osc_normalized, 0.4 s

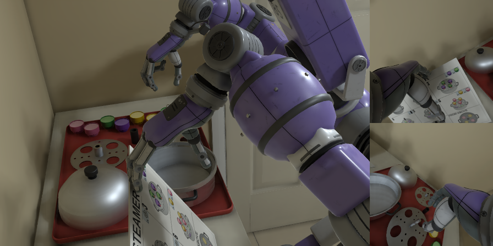R 434 -342 200, 1 0 -100, 100 0 1, 47, tips 15 15 124, 24 75 125, 6 79 125, -10 40 66. L 520 143 275, 0 0 -100, -100 0 0, 96, tips 15 12 123, 21 -106 124, 4 -106 125, -13 -107 122. Base. Camera 610 693 693, -18 -84 -51, -97 25 -7

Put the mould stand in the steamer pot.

[-0.021, 0.003, -0.211, 0.000, 0.000, 0.000, 0.37, 0.000, 0.034, 0.000, 0.000, -0.018, 0.000, 0.000, -0.042, 0.001, 0.000, 0.000, 0.000, 0.000, 0.002, -0.001, 0.000, 0.000, 0.000, -1.00, 0.000, 0.000, 0.000, 0.000, 0.000, 0.000, 0.000, 0.000, 0.000, 0.000, 0.000, 0.000, 0.000, 0.000, 0.000]
